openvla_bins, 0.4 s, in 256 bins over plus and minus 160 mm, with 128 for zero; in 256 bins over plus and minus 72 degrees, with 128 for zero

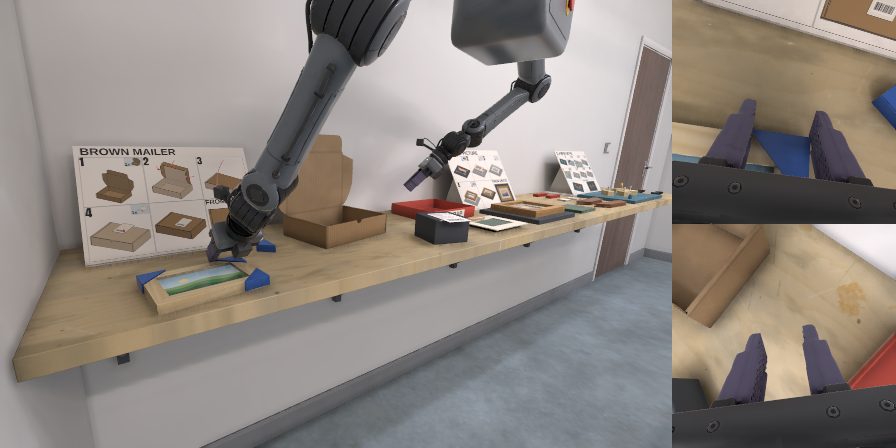R 264 -137 1200, -71 68 20, 5 -23 97, 36. L -256 68 767, -50 47 73, 77 -14 62, 52. Base. Camera 1179, 2 -97 -23

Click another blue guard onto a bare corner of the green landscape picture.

128 128 128 128 128 128 97 128 120 127 128 128 129 174 128 128 128
